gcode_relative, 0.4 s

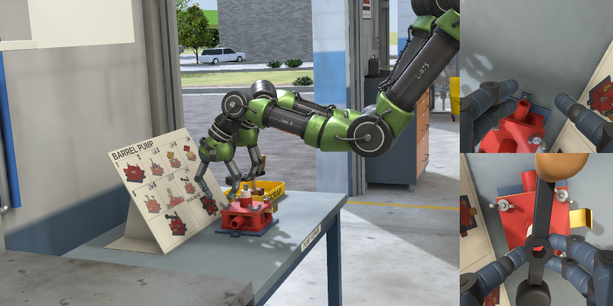R 634 -101 154, 0 -1 -100, -94 33 0, 16, tips 0 -16 143, 12 19 146, -12 14 145. L 679 52 144, -3 2 -100, 100 -1 -3, 38, tips 0 28 146, 12 -27 147, -12 -27 147. Camera 406 1560 546, 16 -97 -19, -99 -15 -6

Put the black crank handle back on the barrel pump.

T1 G91 G1 X-0.4 Y0.2 Z-1.0 A0.4 B0.2 C0.4 S1.3
T1 M100 (index) 0.0 -1.0 -1.1
T2 G91 G1 X0.0 Y0.0 Z0.0 A0.0 B0.0 C0.0 S38.5
